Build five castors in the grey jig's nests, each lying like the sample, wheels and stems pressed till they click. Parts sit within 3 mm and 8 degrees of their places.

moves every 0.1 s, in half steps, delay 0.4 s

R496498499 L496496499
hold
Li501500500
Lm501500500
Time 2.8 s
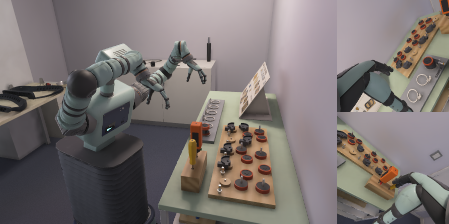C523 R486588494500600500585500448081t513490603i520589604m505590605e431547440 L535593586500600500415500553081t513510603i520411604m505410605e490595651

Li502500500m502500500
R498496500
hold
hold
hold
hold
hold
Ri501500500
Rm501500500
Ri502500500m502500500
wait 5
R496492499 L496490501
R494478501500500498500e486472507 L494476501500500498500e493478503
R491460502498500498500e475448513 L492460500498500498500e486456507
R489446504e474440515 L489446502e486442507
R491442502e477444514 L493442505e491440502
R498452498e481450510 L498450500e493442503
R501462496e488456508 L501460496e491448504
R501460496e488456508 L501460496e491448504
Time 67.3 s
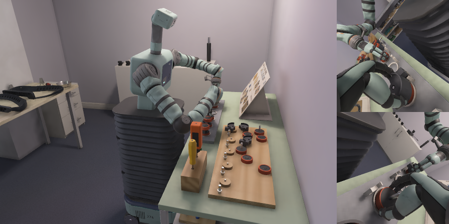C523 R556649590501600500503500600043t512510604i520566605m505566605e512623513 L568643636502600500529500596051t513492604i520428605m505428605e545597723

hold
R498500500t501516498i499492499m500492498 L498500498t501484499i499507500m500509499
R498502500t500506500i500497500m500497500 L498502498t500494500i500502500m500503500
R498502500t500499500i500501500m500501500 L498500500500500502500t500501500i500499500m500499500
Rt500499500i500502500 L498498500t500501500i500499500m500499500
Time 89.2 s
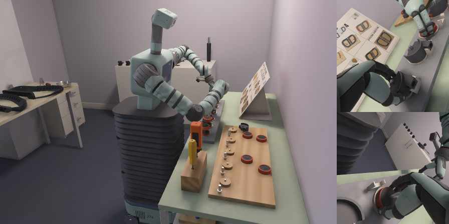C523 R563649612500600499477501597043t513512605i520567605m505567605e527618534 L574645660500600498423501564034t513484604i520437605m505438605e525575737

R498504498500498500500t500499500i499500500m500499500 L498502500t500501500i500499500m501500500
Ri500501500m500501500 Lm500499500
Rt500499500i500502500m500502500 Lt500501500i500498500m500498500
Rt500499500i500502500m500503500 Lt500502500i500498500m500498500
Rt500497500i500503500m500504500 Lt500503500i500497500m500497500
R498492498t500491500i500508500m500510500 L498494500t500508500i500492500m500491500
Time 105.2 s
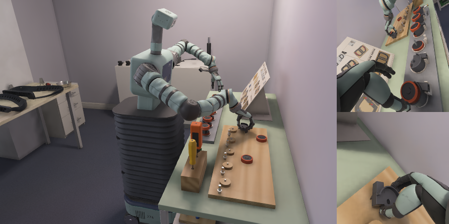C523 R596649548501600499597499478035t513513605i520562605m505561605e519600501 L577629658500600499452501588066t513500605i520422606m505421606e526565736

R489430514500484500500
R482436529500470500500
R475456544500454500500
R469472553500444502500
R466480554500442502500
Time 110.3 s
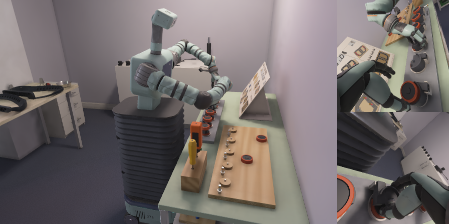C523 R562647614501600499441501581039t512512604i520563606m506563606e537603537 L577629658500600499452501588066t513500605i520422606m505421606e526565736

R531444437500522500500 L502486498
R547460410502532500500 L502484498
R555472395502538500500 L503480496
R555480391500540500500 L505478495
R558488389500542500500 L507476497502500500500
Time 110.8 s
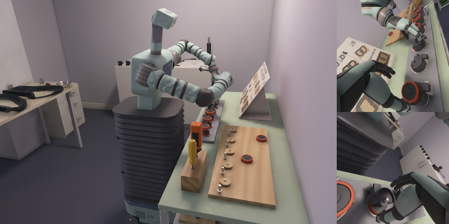C523 R564637611501600499445501583068t512499605i520579606m506580605e539597532 L577628658500600499452501588066t513500605i520422606m505421606e526564736

R558494389500542500500 L508474500
R558498389500540500500 L508472500
R558498389500540500500 L507472497
R558498389500542500500 L507474497
R558500389498542500500 L504476499
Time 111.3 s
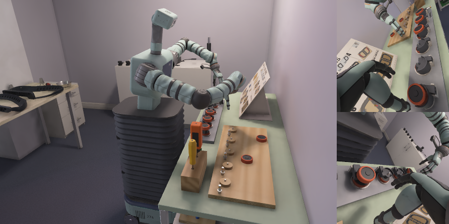C523 R579631583501600500477500597075t513496605i520582606m506583605e532593513 L580624657500600500452500588066t513500605i520422606m505421606e527561735

R558508389498542500500 L504480501
R557514393500540500500 L502482500
R557522395500538500500 L502486500
R551526402498536500500 L500488500
R537520428498528500500 L498490502
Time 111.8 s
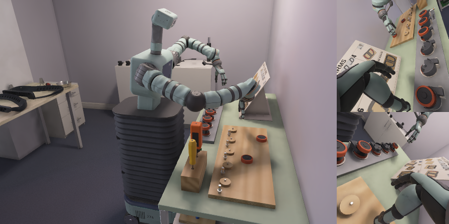C523 R595631552500600500517500599075t513496605i520582606m506583605e526590503 L583617657500600500452500588066t513500605i520422606m505421606e528558734

R523512456498518498500 L498492502
R510506480498510498500
hold
R498496502498500500500
hold
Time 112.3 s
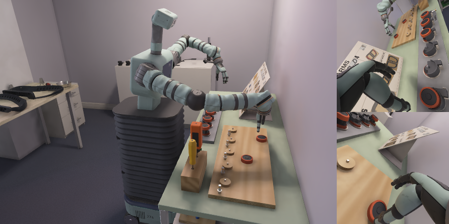C523 R609637525499600501549499587075t513496605i520582606m506583605e528590506 L584615656500600500452500588066t513500605i520422606m505421606e529556733

hold
hold
L493496503
R497496504 L493496505
hold
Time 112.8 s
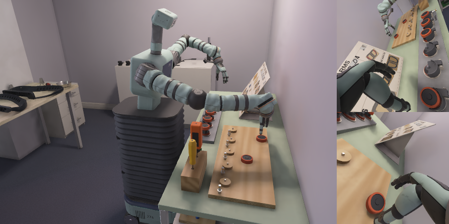C523 R611638522499600500552500585075t513496605i520582606m506583605e529590507 L584614656500600500452500588066t513500605i520422606m505421606e529556733

hold
hold
R494530501500500498500t500505500i500496500m500494500
R494560501t500511500i500490500m500488500
R494556501t500511500i500490500m500488500
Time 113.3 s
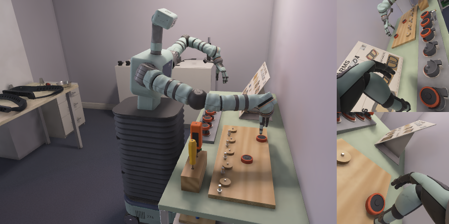C523 R611638523499600500552500585075t513496605i520582606m506583605e529590507 L584614657500600500452500588066t513500605i520422606m505421606e529556734

R496536499t500511500i500490500m500488500
R496516499t500511500i500490500m500495500
Rt500504500i500496500m500495500
Rt500499500i500500499m499500500
Rt500506499i499497499m499496499
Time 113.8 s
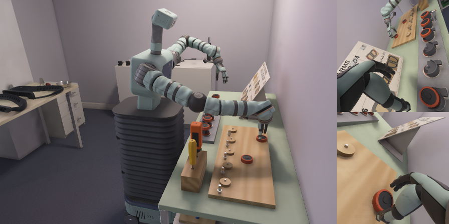C523 R610648523500600501552499585056t513505605i520574606m506573605e529595509 L584614657500600500452500588066t513500605i520422606m505421606e529556734

R498498500t501516498i499493499m500493498
Rt501522497i499490499m500490498
Rt501520497
Rt501521496i499488499m500488498
R496492499
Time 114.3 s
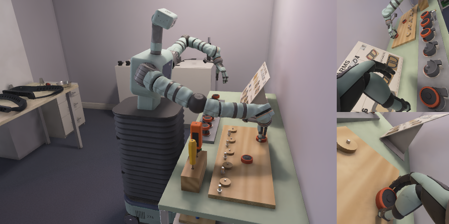C523 R610650523500600500552500585047t513509605i520568605m505568605e529596510 L584614657500600500452500588066t513500605i520422606m505421606e529556734

R496484499
R495462503
R494434507
R487424524
R477432552e482476468
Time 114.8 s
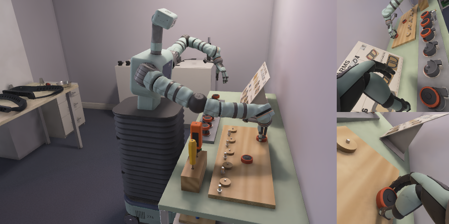C523 R611650523500600500552500585043t513511605i520566605m505567605e529595510 L584614657500600500452500588066t513500605i520422606m505421606e529556734

R465450581e481482472
R458466602 Le502498498
R454478613
R453486617
R453490619
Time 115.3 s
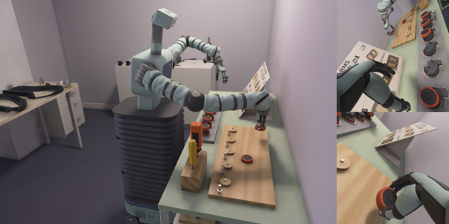C523 R608635529501600500552500585043t513511604i520566606m506566605e526590503 L584614657500600500452500588066t513500605i520422606m505421606e529556734

R455494617
R455496617
R453496617
R453496617
R454498615
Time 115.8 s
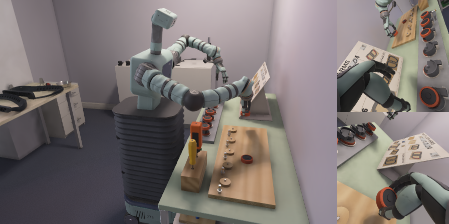C523 R597630560500600499553500585043t513511604i520566606m506566605e524589501 L584614657500600500452500588066t513500605i520422606m505421606e529556733

R454498615
R454500615
R454502615
R454508613
R455512607
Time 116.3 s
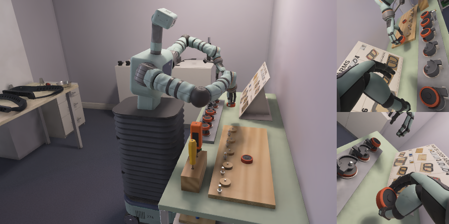C523 R585630592500600500553500585043t513511604i520566606m506566605e532588512 L584614657500600500452500588066t513500605i520422606m505421606e529556733

R459514600
R468516575
R481512543
R490508516
hold
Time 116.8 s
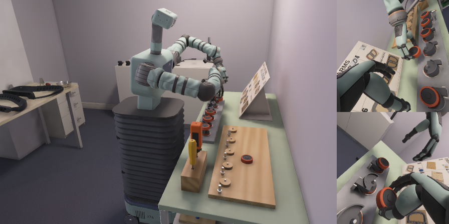C523 R574632624500600500552500585043t513511604i520566606m506566605e541590533 L584614657500600500452500588066t513500605i520422606m505421606e529556733

hold
hold
hold
hold
hold
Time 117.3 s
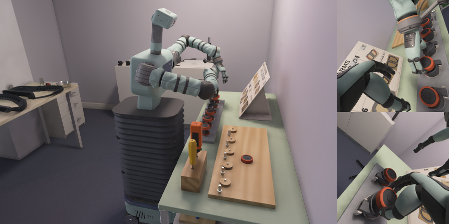C523 R570636636500600500552500585043t513511604i520566606m506566605e542592543 L584614657500600500452500588066t513500605i520422606m505421606e529556733

R497496495
hold
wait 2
R498502498502500498500
R498506498505500497500
R498508498
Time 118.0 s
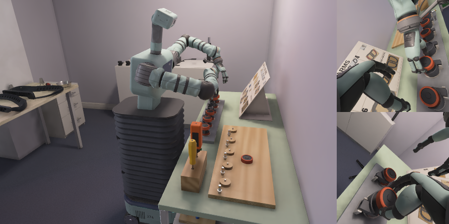C523 R570636635500600500552500585043t513511604i520566606m506566605e542592543 L584614657500600500452500588066t513500605i520422606m505421606e529556733

R498510498500500498500
R498514498
R496514499
R496506499
hold
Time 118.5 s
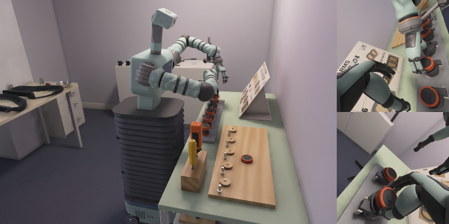C523 R570637635501600502552497585043t513511604i520566606m506566605e541594542 L584614657500600500452500588066t513500605i520422606m505421606e529556733

hold
R498500498t501515498i499492499m500492498
R498504498502500500500t500504500i500498500m500498500
Rt500499500i500501500m500501500
Rt500499500i500502500m500501500
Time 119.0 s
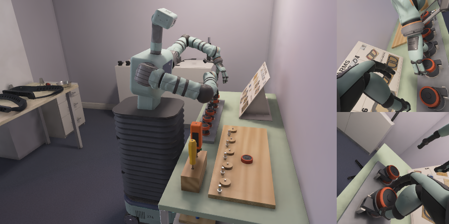C523 R570640635502600502552497585043t513511604i520566606m506566605e541596542 L584614657500600500452500588066t513500605i520422606m505421606e529556733

Rt500499500i500502500m500502500
R498496498t500498500i500502500m500502500
R498488498t500494500i500507500m500506500
R498480491500504500500t500489500i500512500m500511500
R498470469500514500500t500489500i500512500m500512500
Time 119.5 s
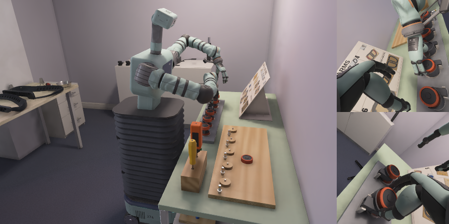C523 R570641635502600503552497585047t512509605i520568606m506568605e540597542 L584614657500600500452500588066t513500605i520422606m505421606e529556733

R502464443500528500500
R504468413500542502500
R506476391500552502500
R508482383500556502500
R506484381500558502500
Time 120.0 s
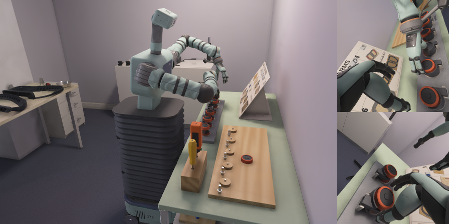C523 R570638632502600503557497582068t512499605i520580606m506579606e541595539 L584614657500600500452500588066t513500605i520422606m505421606e529556733

R506486381500558502500
R506490381500558502500
R507494379497558504500
R507498377497560504500
R509498377498560502500
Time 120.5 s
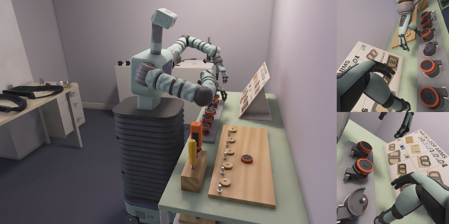C523 R572632604502600503588497547075t512496605i520583606m506582606e535591518 L584614657500600500452500588066t513500605i520422606m505421606e529556733

R507498379498558502500
R507498379500558502500
R507498379500560502500
R507498379498560502500
R509498377498560502500
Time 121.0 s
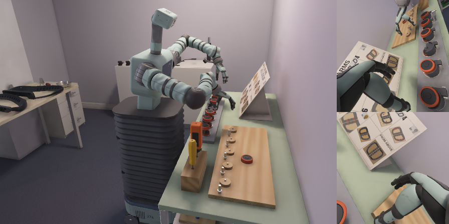C523 R574630571501600502600499494075t512496605i520583606m506583606e524586501 L584614657500600500452500588066t513500605i520422606m505421606e529556733

R509500379498558502500
R507502379498558502500
R507506379500558502500
R506510381500558502500
R506516381498558502500
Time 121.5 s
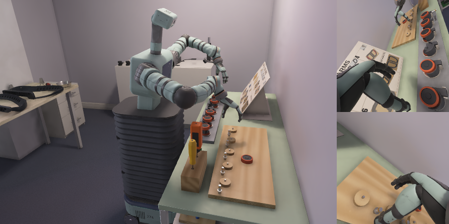C523 R576630541501600502584500446075t512496605i520583606m506583606e513580490 L584614657500600500452500588066t513500605i520422606m505421606e529556733

R506518383498558500500
R508518385498556500500
R506518393498552502500
R503514419498540500500
R500508449498526500500
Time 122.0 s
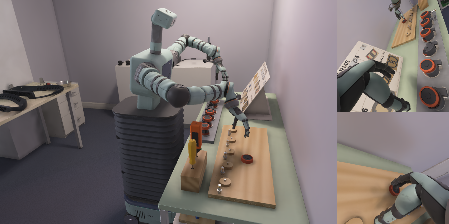C523 R579632508500600501544501410075t512496605i520583606m506583606e507577486 L584614657500600500452500588066t513500605i520422606m505421606e529556733

R501502478
R499498494
hold
hold
hold
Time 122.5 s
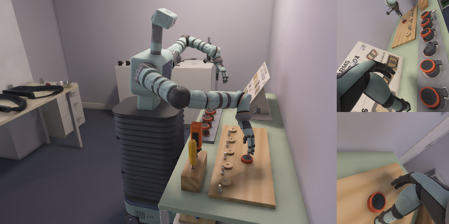C523 R580638481499600501498501400075t512496605i520583606m506583606e509579487 L584614657500600500452500588066t513500605i520422606m505421606e529556733

hold
R498498502
R499498504
hold
R498496500
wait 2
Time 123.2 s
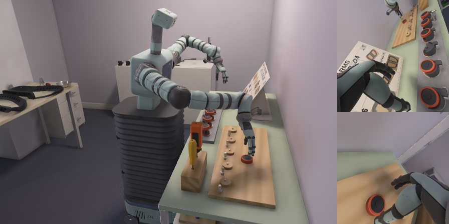C523 R580638480499600500497500400075t512496605i520583606m506583606e509579487 L584614657500600500452500588066t513500605i520422606m505421606e529556733

R496530501500502498500t500505500i500496500m500495500
R494560501t500511500i500490500m500489500
R496556501t500511500i500490500m500489500
R498538500t500510500i500490500m500488500
R498518500t500510500i500490500m500490500
Rt500508500i500495500m500495500
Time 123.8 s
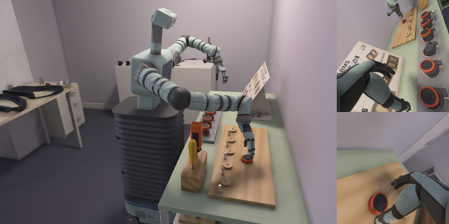C523 R580643480500600500497500400069t513499605i520580606m506580606e509581487 L584614657500600500452500588066t513500605i520422606m505421606e529556733

Rt500497500i500495500m500500499
Rt501505499i499497499m500496498
Rt501514498i499494499m500492498
Rt502522497i499492499m499490498
Rt501520497i499492499
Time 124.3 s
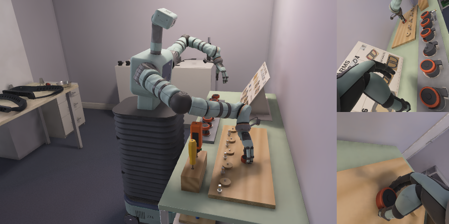C523 R580650480500600500497500400046t512509605i520568606m506568606e510586488 L584614657500600500452500588066t513500605i520422606m505421606e529556733

R498488502t501521496i499489498m500488497
R498476502
R497450504500498500500
R495428513500494500500
R491428541500484500500
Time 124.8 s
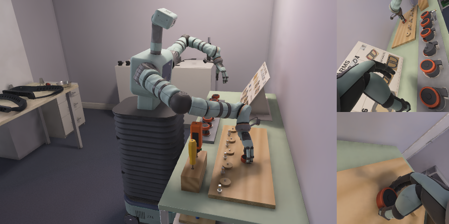C523 R580650480500600500497500400043t513511604i520566605m505566605e510586488 L584614657500600500452500588066t513500605i520422606m505421606e529556733

R489440573500472500500
R485460601500462500500
R482474617500454500500
R481482623502452502500
R480486625502450502500
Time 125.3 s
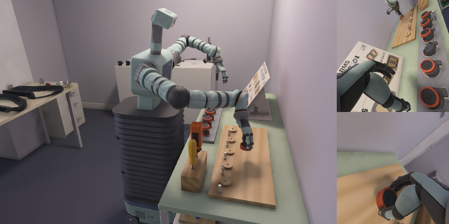C523 R579635487501600500506500400043t513510604i520565605m506566605e508579486 L584614657500600500452500588066t513500605i520422606m505421606e529556733

R480492625502450500500
R480496625502450500500
R480498625502450502500
R480498627502450502500
R482498627502450500500
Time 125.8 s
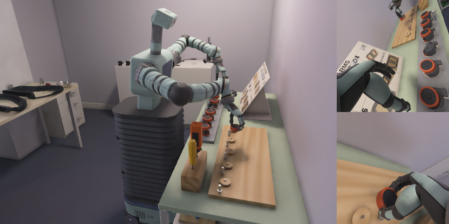C523 R575630518501600499548499412043t513510604i520565605m506566605e510576487 L584614657500600500452500588066t513500605i520422606m505421606e529556733

R482498625502450500500
R480498625502450500500
R479498622502450500500t500521497m499488498
R479500622502450500500
R480504625502450500500e538538571
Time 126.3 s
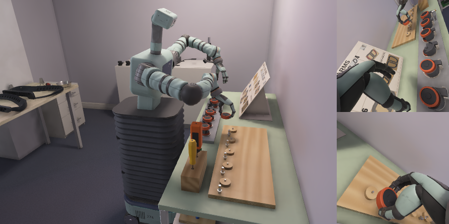C523 R571629553500600500583500444043t513510604i520565605m506566605e521579496 L584614657500600500452500588066t513500605i520422606m505421606e529556733

R480508625502452498500
R481512621502452498500
R481516612502454500500
R484516597502460500500
R489514565502474500500
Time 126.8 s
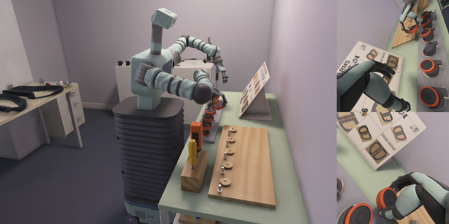C523 R566630587500600499599500487043t512510605i520565605m505566606e534586513 L584614657500600500452500588066t513500605i520422606m505421606e529556733

R493510533502486498500
R496506511502494498500
hold
hold
hold
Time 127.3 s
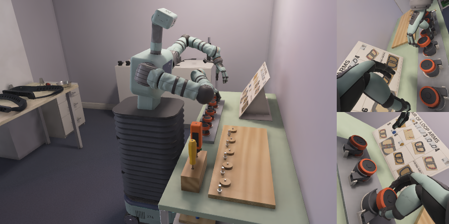C523 R563635612500600499598501521043t512510605i520565605m505566606e540593531 L584614657500600500452500588066t513500605i520422606m505421606e529556733

R498500500496500497500
R500506500493498494500
R500510500
R498510500
R496512499
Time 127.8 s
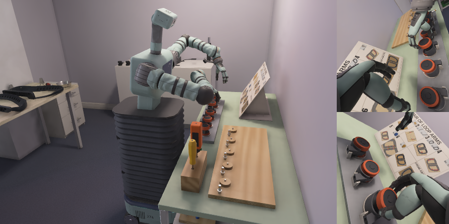C523 R563636612500600500597500522043t512510605i520565605m505566606e539594532 L584614657500600500452500588066t513500605i520422606m505421606e529556733

R496514497
hold
hold
R498496500
hold
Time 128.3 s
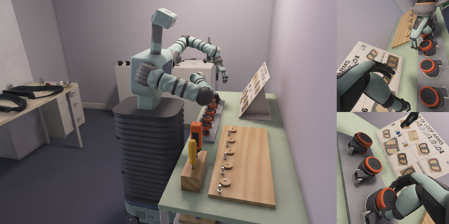C523 R563640613502600497597498523043t512510605i520565605m505566606e539596533 L584614657500600500452500588066t513500605i520422606m505421606e529556733

R498498500t500517498i499493500m500491498
R498500500500502498500t500506500i500498500m500497500
R498502500t500499500i500501500m500501500
Rt500499500m500501500
R496500499t500499500i500502500m500502500
Rt500498500i500502500m500502500
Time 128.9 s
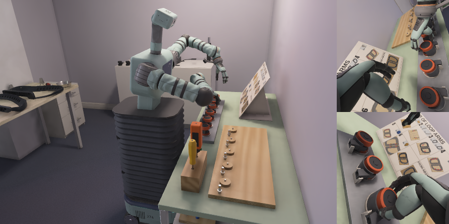C523 R563641613503600497597498523043t512510605i520565605m505566606e539597533 L584614657500600500452500588066t513500605i520422606m505421606e529556733

R498498498t501495500i500506500m500507500
R498490498t501489500i500511500m500511500
R499480494t501488499m500509499
R508460481t500495500
R519444467t500501500
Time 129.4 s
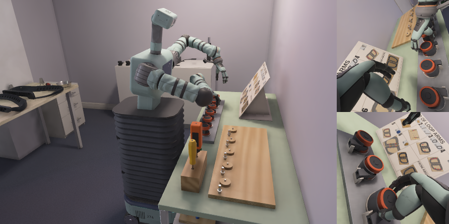C523 R563641613503600497597498523049t512508605i520568605m505569606e539597534 L584614657500600500452500588066t513500605i520422606m505421606e529556733

R534436446
R543436429
R550448418500500502500
R555462413
R558478410502500500500
